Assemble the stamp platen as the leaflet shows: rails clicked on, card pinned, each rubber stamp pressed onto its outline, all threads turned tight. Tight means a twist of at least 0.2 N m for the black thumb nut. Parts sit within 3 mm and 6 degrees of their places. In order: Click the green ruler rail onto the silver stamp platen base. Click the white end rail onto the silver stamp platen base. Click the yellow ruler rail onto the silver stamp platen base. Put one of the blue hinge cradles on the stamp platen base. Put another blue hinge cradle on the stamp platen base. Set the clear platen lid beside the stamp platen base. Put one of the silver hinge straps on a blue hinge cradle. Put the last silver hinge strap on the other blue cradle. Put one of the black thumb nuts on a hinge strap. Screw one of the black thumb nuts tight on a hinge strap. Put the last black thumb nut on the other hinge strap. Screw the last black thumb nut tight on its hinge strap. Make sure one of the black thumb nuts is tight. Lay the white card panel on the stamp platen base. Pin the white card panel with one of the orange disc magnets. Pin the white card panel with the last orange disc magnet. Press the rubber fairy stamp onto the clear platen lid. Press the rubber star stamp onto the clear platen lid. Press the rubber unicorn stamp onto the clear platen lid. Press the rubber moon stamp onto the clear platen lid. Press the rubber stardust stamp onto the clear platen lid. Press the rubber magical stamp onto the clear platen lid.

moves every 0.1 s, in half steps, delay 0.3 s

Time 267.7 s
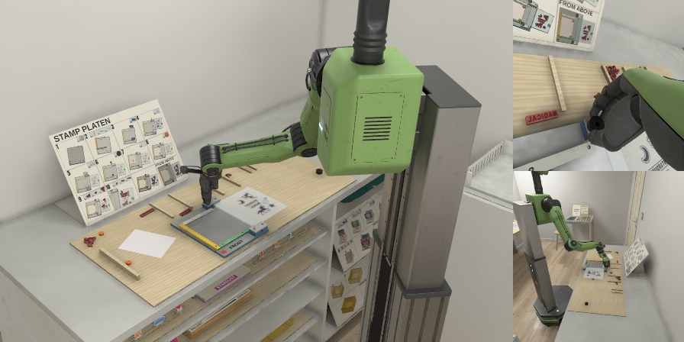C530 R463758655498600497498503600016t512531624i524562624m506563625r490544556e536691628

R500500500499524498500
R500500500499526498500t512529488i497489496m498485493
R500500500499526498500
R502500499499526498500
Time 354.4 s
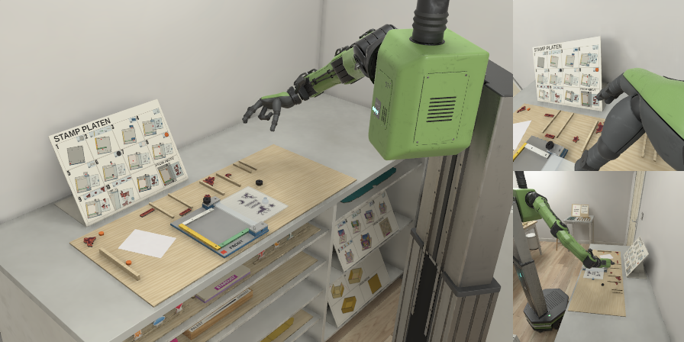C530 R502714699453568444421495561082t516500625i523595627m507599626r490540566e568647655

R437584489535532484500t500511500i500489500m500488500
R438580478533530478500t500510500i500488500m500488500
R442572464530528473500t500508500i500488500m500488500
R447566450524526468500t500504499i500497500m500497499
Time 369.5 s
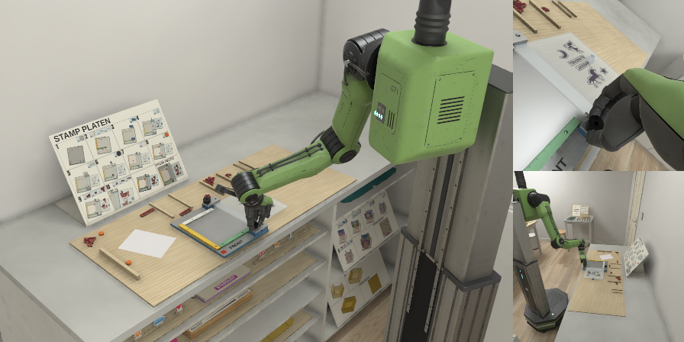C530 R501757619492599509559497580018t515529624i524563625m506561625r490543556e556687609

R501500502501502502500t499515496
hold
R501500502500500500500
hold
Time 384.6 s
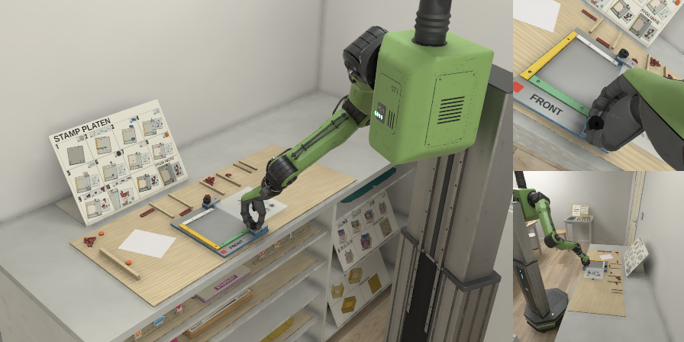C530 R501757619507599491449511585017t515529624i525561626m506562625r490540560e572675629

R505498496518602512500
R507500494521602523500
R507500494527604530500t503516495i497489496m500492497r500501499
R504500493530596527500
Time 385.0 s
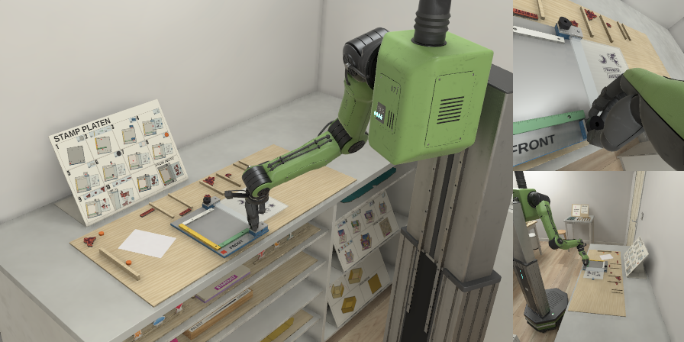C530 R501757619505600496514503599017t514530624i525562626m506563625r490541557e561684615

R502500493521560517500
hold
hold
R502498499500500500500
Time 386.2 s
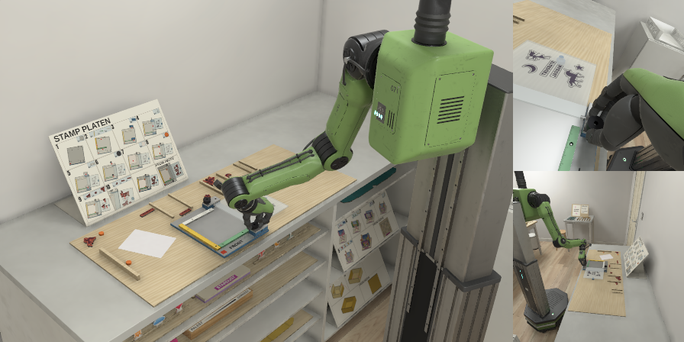C530 R501757618489597521579495561017t516531624i524563626m506563625r490543556e552688606

R501500502490476494500t500499500i500501500m500501500
R501500502487464491500t500498500i500502500m500502500
R498500507478436481500t499497500i500502500m500503500
R496498507474410474500t499496500i500503500m500504500
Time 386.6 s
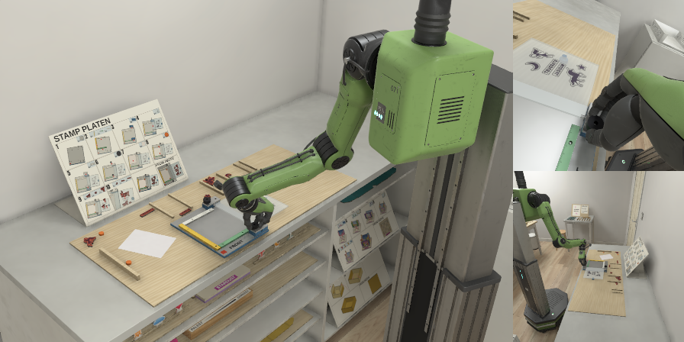C530 R501757618490598517573496568019t517530624i525564627m506564625r490543556e554688607

R495498505476398473500
R497500503479396477500t500499500i499504499r500499502
R499500502483398490500t499499500i499502499m500501500r500499505
R502500501485398506500r500499505
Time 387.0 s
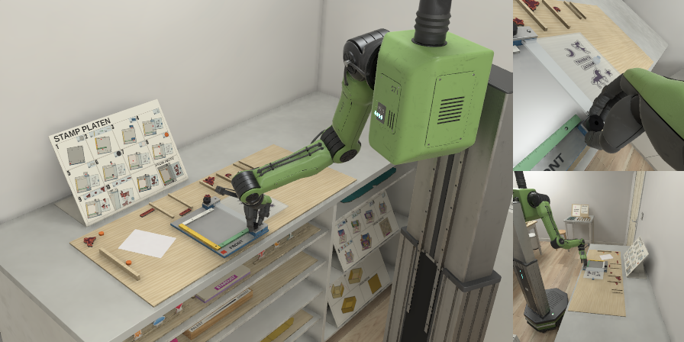C530 R501757619503600497522502598027t516526624i525568626m506568625r490543556e561684615

R504500501484398517500r500499505
R504500501485398521500i500499500r500499505
R502500499488398518500r500498504
R500500500496400516500r500499503
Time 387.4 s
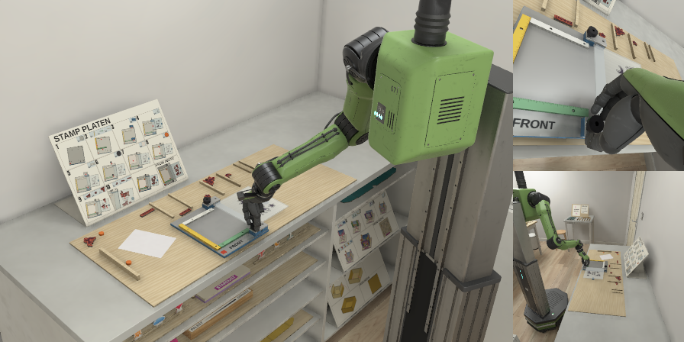C530 R501757619508599491447511584029t515525624i524570626m506569625r490542561e573674629

R499500498508398514500
R501500496521398515500
R503500495531398516500
R505500496538404518500
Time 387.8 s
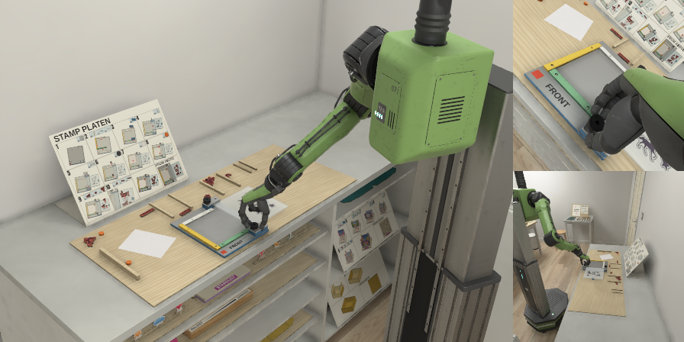C530 R501758619504600494403505523029t515525624i524569626m506569625r490540566e576662640

R503500497527440513500
R502500499
hold
R500500500500500500500
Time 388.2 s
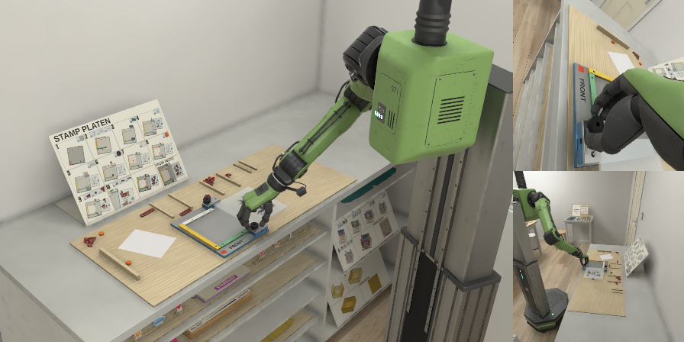C530 R501757619489598515408496460029t515525624i524569626m506569625r490540566e577660642

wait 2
R500500500499502498500t500503500i500495500m500496500
R501498502498504499500t500504500m500495500
R500498500498506499500t500504500i500494500m500495500
R500500500498508499500t500504500i500499500m501500500
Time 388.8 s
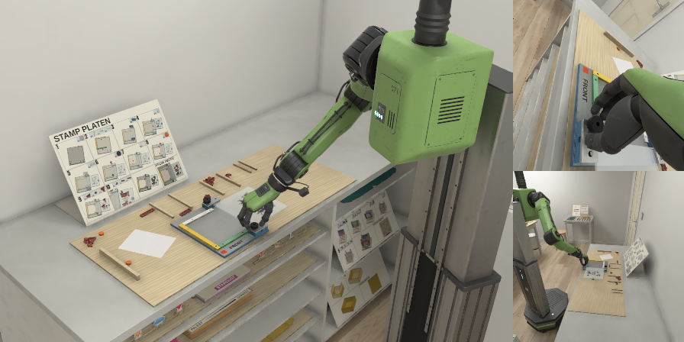C530 R501758619489598515409496459028t515525624i524569626m506569625r490540566e577660642

R501500502493516496500t500504500m500500499
R499500502486530494500t500505499i499496499m500496499r500500499
R497500505476560488500t501509498i499492498m499492498r500500497
R497500505467590484500t501510497i498491498
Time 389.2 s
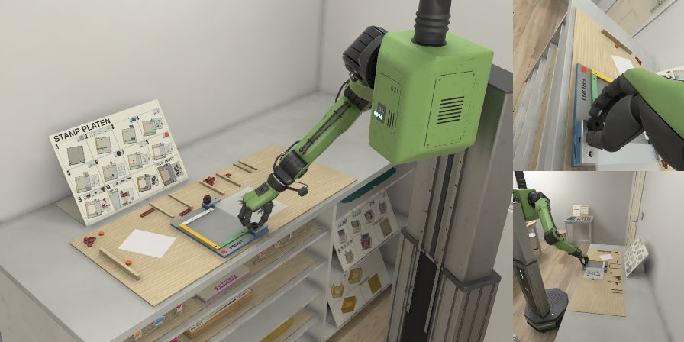C530 R501757619491599513407497465021t515529624i524565626m507566626r490540566e577660642

R497500505473602485500t502511497i498491498m500492498r500500497
R499500502484604488500t502513496i498490497m500492497r500500497
R501500502496602487500t502515495m500492497r500500497
R500500500506602486500t502516495i498490497m500492497r500500497
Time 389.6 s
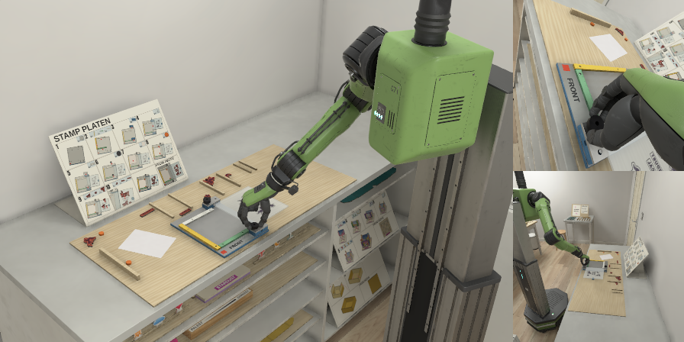C530 R501757619504600493403505525018t515530624i524563626m506564625r490540563e576662640

R499500498514602482500t502517495r500501497
R499500498516602481500
R501500498515602487500r500501498
R503498497515602500500
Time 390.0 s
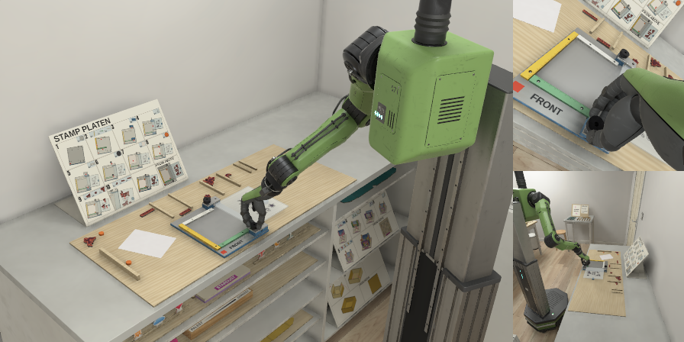C530 R501757619506599490440511579018t515530624i524562626m506563625r490541559e572674629

R505498496518604514500r500501498
R507500496521604523500
R507500494528604527500
R504500493530596527500
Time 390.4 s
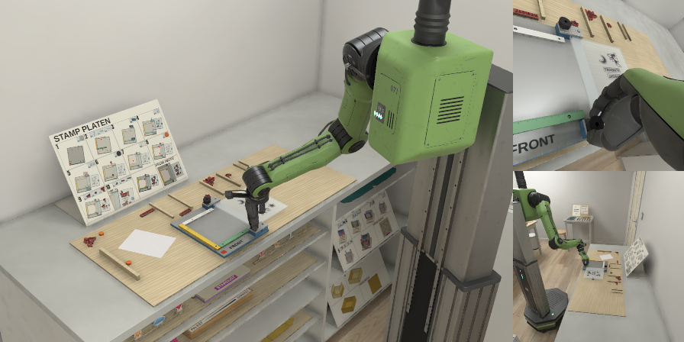C530 R501757619504600496514503599018t515530624i524563626m506563625r490542557e561684615

R503500495521558517500
R501500498508520506500
hold
R502498501500500500500
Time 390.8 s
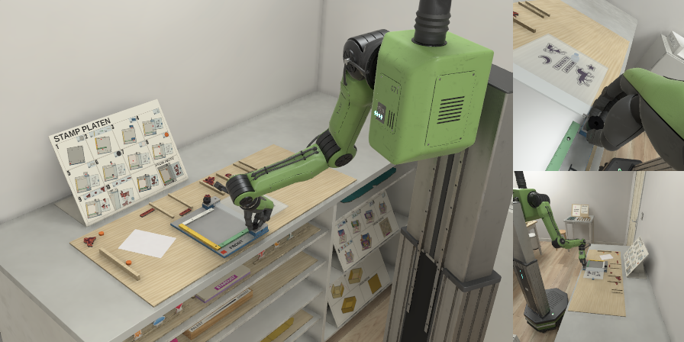C530 R501757618489598519576496565017t515531624i524563626m507563625r490542556e553688607

hold
Rt501512496i499492497m499494498
R500498500498494499500t500504499i500497499m500498499
R500498500495488497500t500499500i500501500m500501500
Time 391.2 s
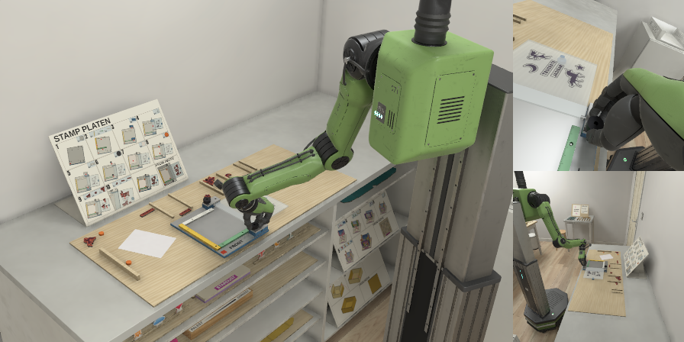C530 R501757618489597521578496562018t516530624i524563626m507563625r490542556e553688606

R499498502492478494500t500498500i499502500m500502500
R499498502487464491500t500497500i499503500m500503500
R497498505481438483500t500496500i500504500m500504500
R495500505474412474500i500505499m500504500r500499504
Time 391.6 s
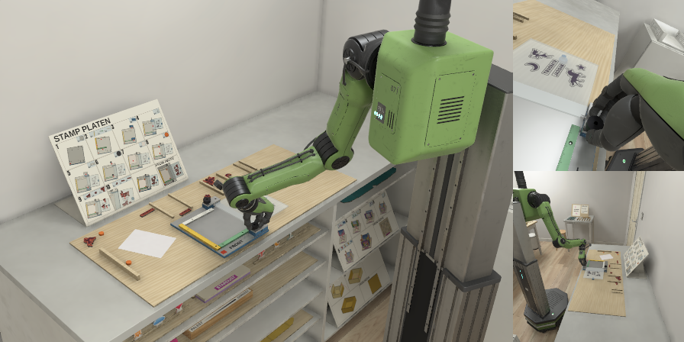C530 R501757618490598518575496566021t516529624i524565626m506565625r490542556e554688607

R497500505475400472500t499498500i500502499r500499505
R499500502479396477500m500501500r500500506
R499500502483396492500i500499500r500499506
R502500499485398506500i500499500m500499500
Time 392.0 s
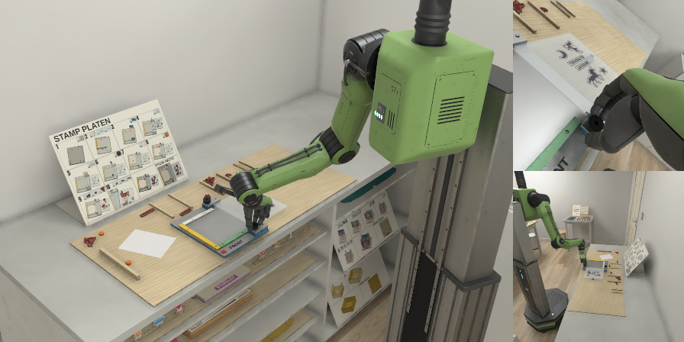C530 R501757619501600499531501595029t516525624i524570626m506569625r490542558e561684615

R504500501485398514500r500499503
R504500501484398519500
R502500499488398518500
R502500499496400516500
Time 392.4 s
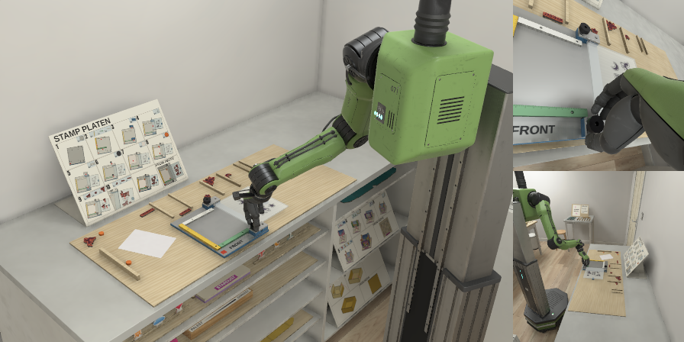C530 R501757619509599492456511589029t515525624i524569625m506569625r490541565e572675629

R501500498508398512500
R501500498518398514500
R503500497531398516500
R505500496538404518500
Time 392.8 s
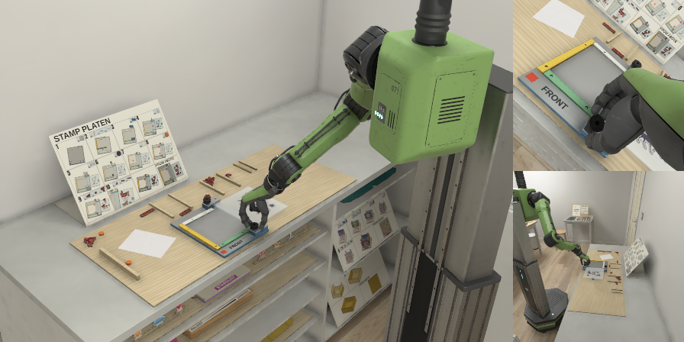C530 R501757619504600492406507533029t515525624i524569625m506569625r490540566e576662640

R503500497527440513500
hold
hold
R500500500500500500500
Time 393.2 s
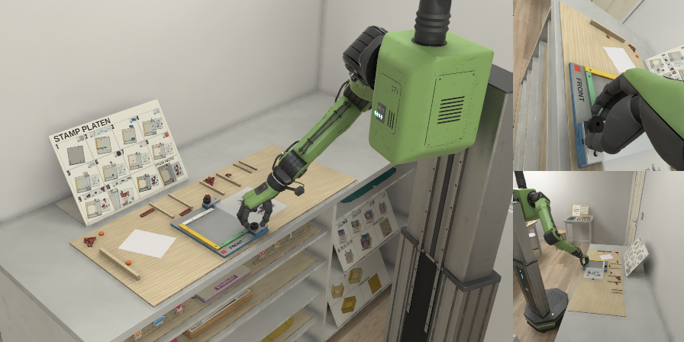C530 R502757619491599514407497463029t515525624i524569625m506569625r490540566e577660642

hold
hold
R500500500498502501500t500504500i500496500m500496500
R501500502498504499500t500505500i500495500m500495500
R499500502498506499500i500495500m500495500
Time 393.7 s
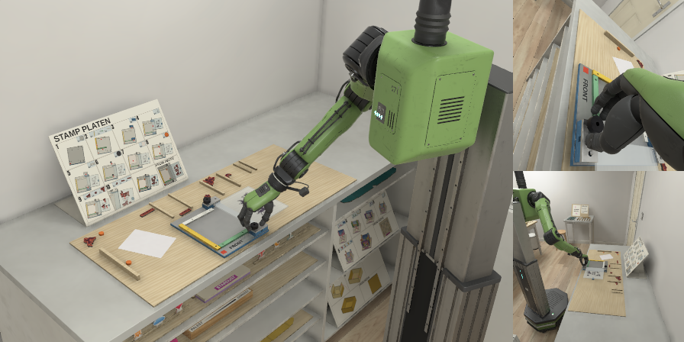C530 R502757619489598516409497459029t515525624i524569625m506569625r490540566e577660642

R500500500498508499500t500504500i500495500m500500499
R501500502493516496500t500500499i500499500m500498499
R499500502486530494500t501506498i499497499m500495498r500500499
R497500505476560488500t501511497i499494498m500492498r500500497
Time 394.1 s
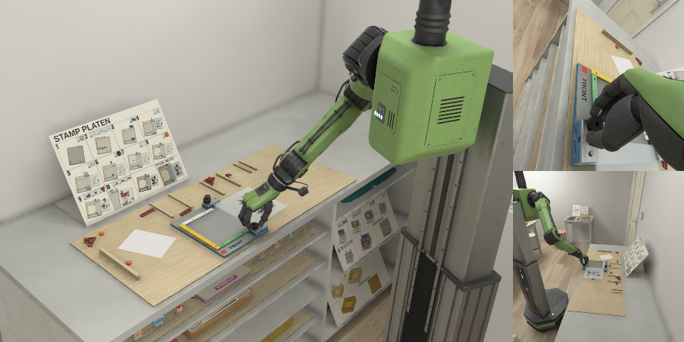C530 R501757619491599514407497463021t515529625i524565626m506566626r490540566e577660642

R497500505469590484500
R497500505473602485500t502511497i499494498r500500497
R499500502482604488500t502512497i498493498m499492497r500500497
R500500500494604487500t502514496i498492498
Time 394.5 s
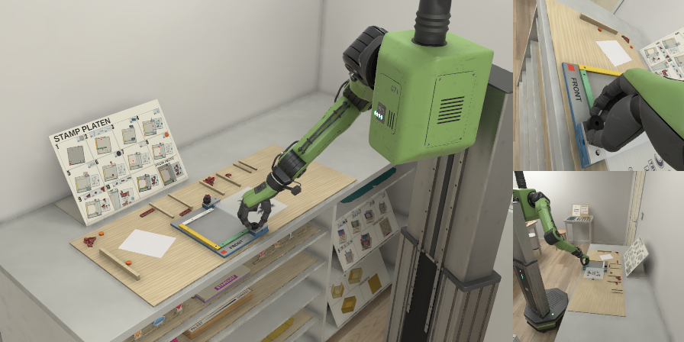C530 R501757619502600498400502505018t515531624i524564625m506565625r490540563e576661641

R500500500506602484500t502515495m500492497r500500497
R499500498514602482500m500493498
R499500498515602479500r500501497
R500500500515602487500
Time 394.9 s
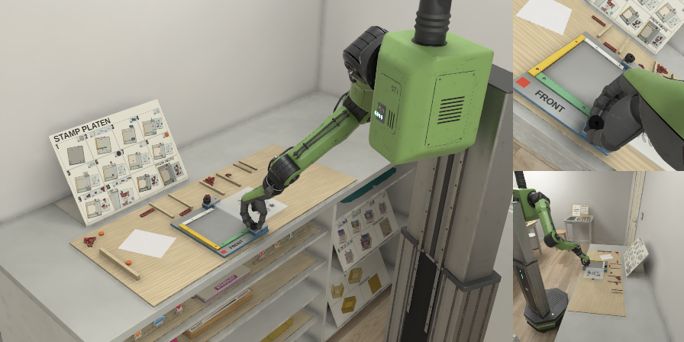C530 R501757619505599489433511573018t515530624i524564625m506563625r490540560e575670633

R502500499516602498500
R506500498518602512500t501515495r500501499
R507500496522602525500
R507500496527604530500
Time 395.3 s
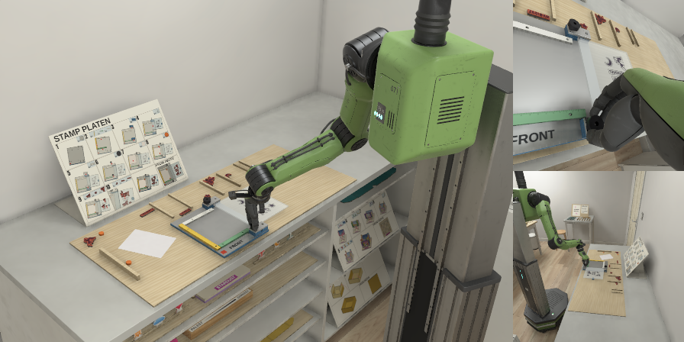C530 R501757619507600495504505600018t515531624i524564625m506563625r490541557e563683618

R505500495530596527500
R503500495521560515500
R503500497508522506500
hold
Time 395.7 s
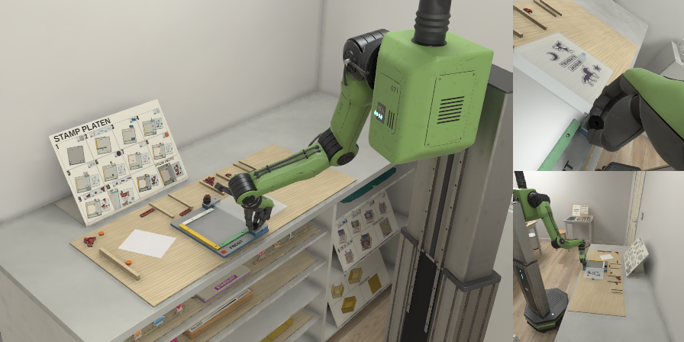C530 R501757618490598516572496570018t515531624i524564626m506563625r490542556e554687608

R502498501
Rt500511497i499493498m500495498r500501499
R501500502499494496500t500504499i500498499m500498499r500501500
R501500502496488495500t500499500i500501500m500501500r500499500
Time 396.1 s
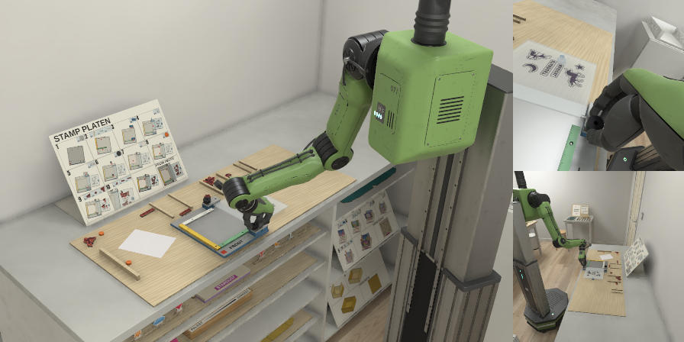C530 R501757618489597521578496562018t516531624i524564626m506563625r490542556e553688606

R499498502492478494500t500498500i500502500m500502500r500499501
R499498504487466491500t500497500i500503500m500504500
R497498505479438483500i500503500
R495500505474412474500
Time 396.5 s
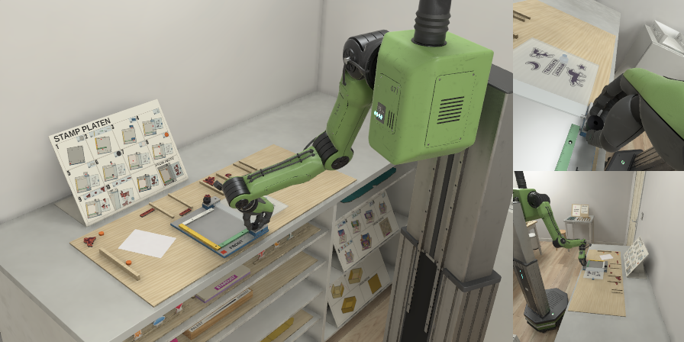C530 R501757618491598517573495568021t516529624i524566626m506565625r490542556e554688607

R495500505475398472500i500502500m500502500r500499503
R496500501479396477500t499499500r500499505
R498500501483398492500r500499506
R502500499485398506500t499498500i500499499r500499505
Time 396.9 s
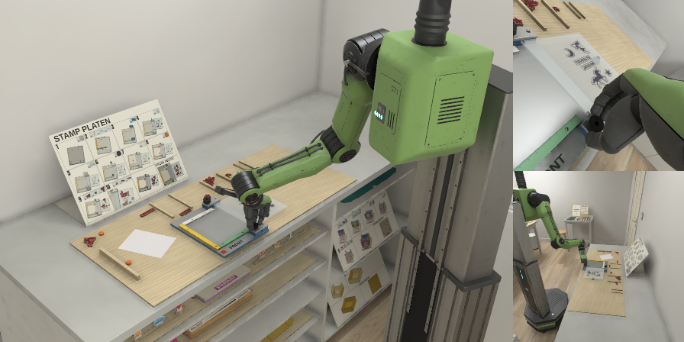C530 R501757619504600497522502598026t516527624i524569626m506568625r490542557e560685615

R504498499484398517500r500499504
R504500501483398521500t500499501
R504500499487398520500
R502500499494398516500
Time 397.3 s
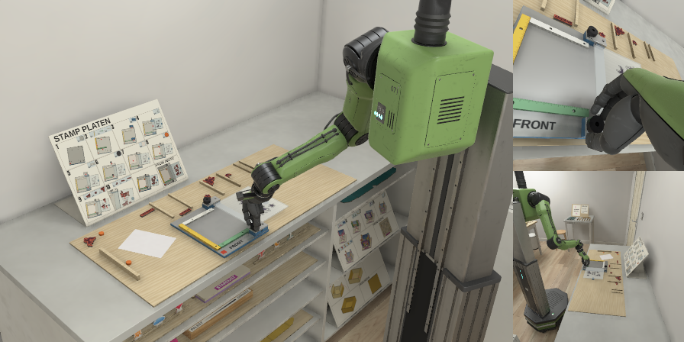C530 R501757619508599492448511585028t515525624i524569625m506569625r490540564e572675628

R501500498508398514500i500500501
R501500496521398515500r500500501
R503500495532398518500
R507500496538406518500
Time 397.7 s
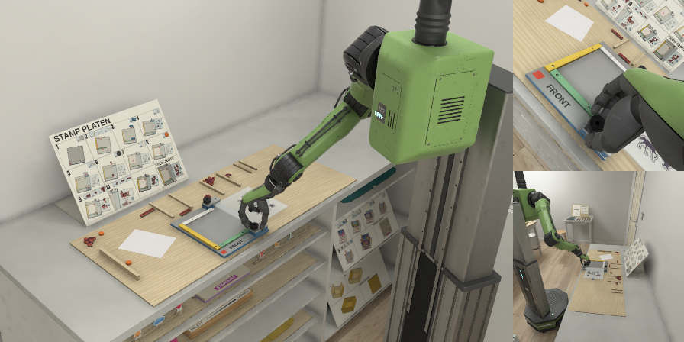C530 R501757618502600495401503514029t515525625i524569625m506569625r490540565e576662640

R503500497527442513500
R502500499510480506500
hold
hold
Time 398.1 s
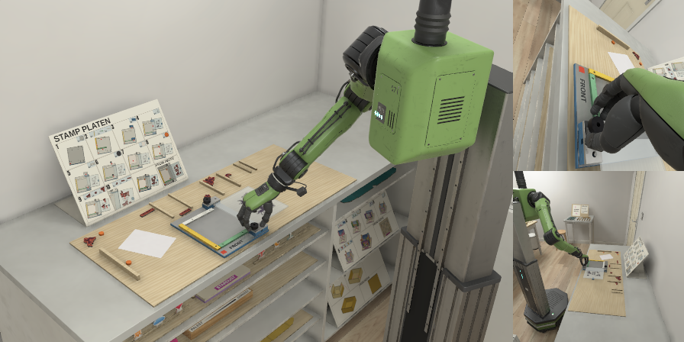C530 R501758618489598515409496460029t515525625i524568626m506569625r490540566e577660642

hold
R500498500500500500500
R500500500t500506500i500494500m501496501
R499500502499504498500m501496501
R499500502499506498500t500506500i500493500m500495500
R498500501499506498500t500501499i499497499m500498499
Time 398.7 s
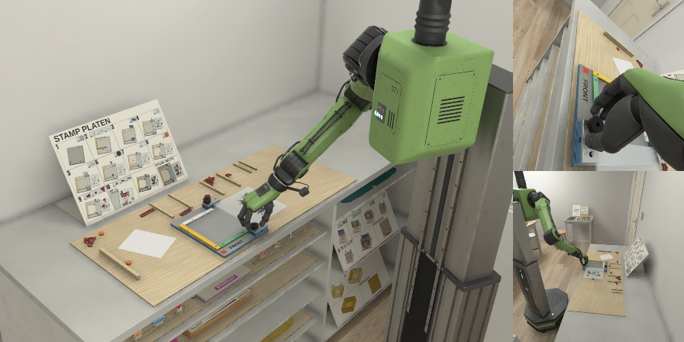C530 R502757619489598515409496459026t515526625i524567626m506568625r490540566e577660642

R500502500495512497500t500507498i499495498m500496498r500500499
R499500502488522495500t501514495i498493497m500493497r500500497
R497500505481544491500t502519494i498491497m499491496
R497500505471576485500t502517495m499491497r500500497
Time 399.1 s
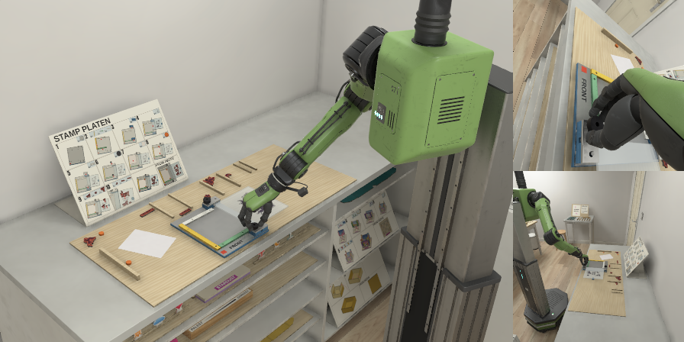C530 R501758619492599513406497465020t515529624i524563626m507565626r490540566e577660641

R498500507469596484500r500500497
R498500507477602486500r500500497
R499500504490604486500r500500497
R501498502500604485500
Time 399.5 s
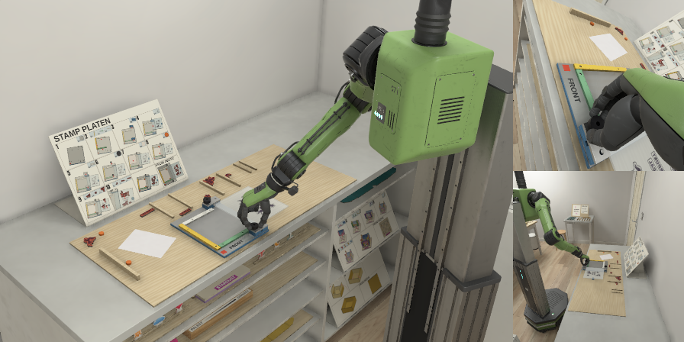C530 R501758619503600495401503515018t516531624i524563625m506565625r490540562e576661641

R502500499510602483500t500517495m500493498r500501497
R499500498515602479500
R501500498516602483500
R504500499514602492500r500501499
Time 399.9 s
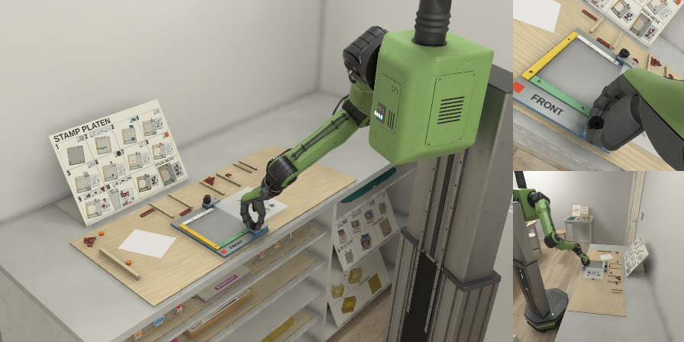C530 R501758619506599490441512580018t516530624i524562625m506564625r490540559e574673631

R506500498516602506500
R509500495520602519500
R509500495524604527500t500516495m500491497r499501499
R509500493531604529500
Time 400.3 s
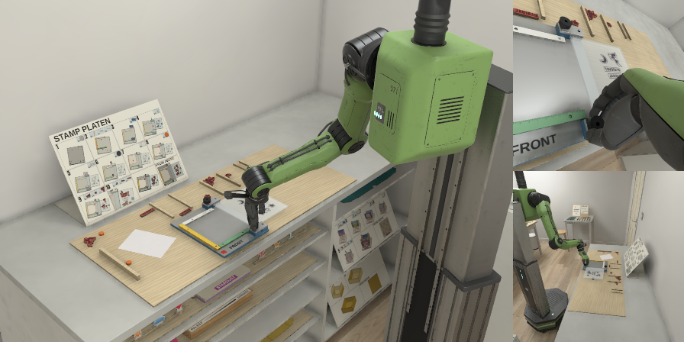C530 R500758619504600496514504599017t516531624i524563625m506565626r490542557e562684616

R506500492527580522500
R505500495515538510500
hold
R503500497500500500500t498515495i498489497r500501500
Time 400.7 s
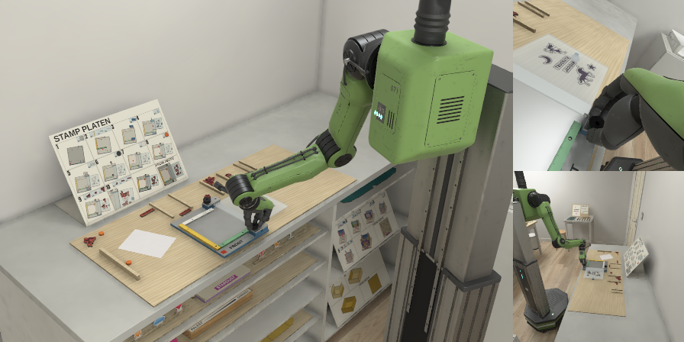C530 R500758619489598519575496565018t516532624i524564626m507565626r489543556e553688607

hold
R501498498500500500500
hold
hold
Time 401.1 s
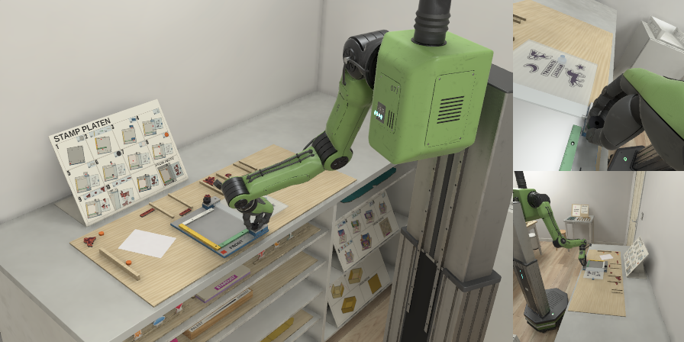C530 R501758619489597521579496562018t516531624i524564626m507565626r489543556e552688606

hold
R502500499498494499500t499509497i499494498m500495498
R504500499495488497500t500502500i500499500m500499500
R502498499492478494500t500499500i500501500m500501500
R501498502487464489500t499498500i500502500m500503500
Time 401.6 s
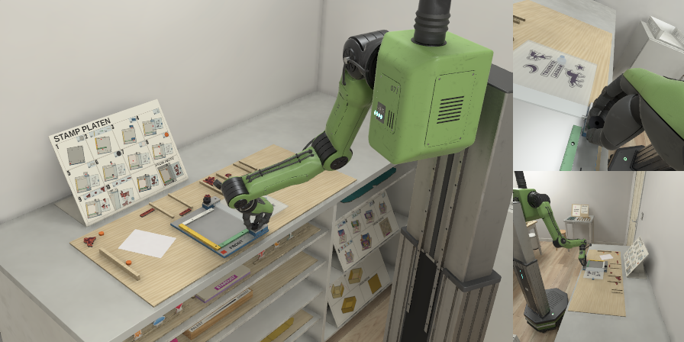C530 R500757619489597521579496561018t516531624i524564626m507565626r489544556e552688606

R500498506478436481500t499497500i499503500m500504500
R498498507474410474500t500495500i499505499m500504500r500499501
R495500505475398472500t500496500i499503499m500501500r500499505
R497502503479396477500
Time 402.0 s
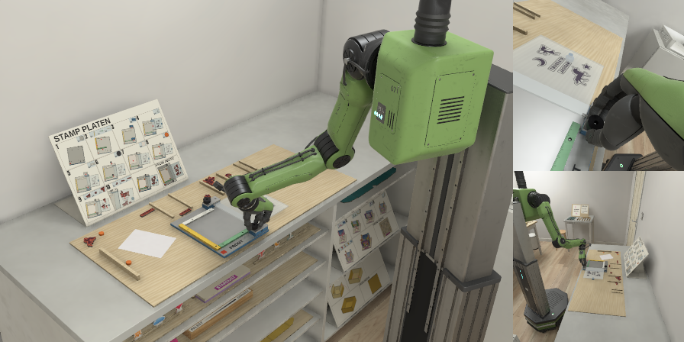C530 R501757618492599511563496577023t516529624i525567626m507568626r489544556e556687610

R499500502483398492500t499499500i500499500r500499505
R502500499485398506500r501499505
R504500499484398517500r501499504
R504500501483398521500r500499503
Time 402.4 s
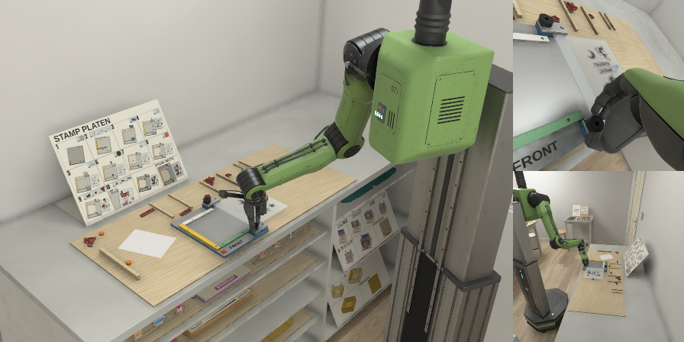C530 R501757619510599494484508598030t515525624i524570625m507570626r489542561e566681621

R504498499489398520500
R502498499496398516500r500499501
R499500498508398514500
R501500496519398516500
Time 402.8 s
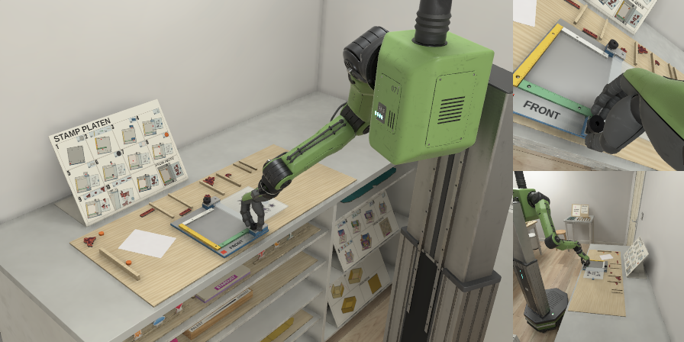C530 R501757619505599489425511565029t515525624i524569626m507570626r490541565e576667636

R505500495531398516500
R507502496538406518500
R503500497527442513500
R502500499510480506500
